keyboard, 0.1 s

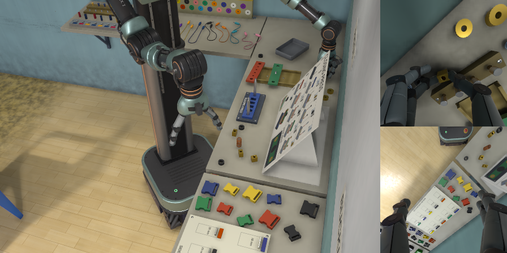R -44 780 817, 0 100 0, 90 0 43, 126, tips 0 -75 146, 12 74 147, -12 74 147. L 530 1076 1452, 0 100 0, -87 0 -49, 23, tips 0 16 145, 12 -32 147, -12 -16 146. Base. Camera 1102, -5 68 73, 100 8 0

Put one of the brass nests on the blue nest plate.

L> x15
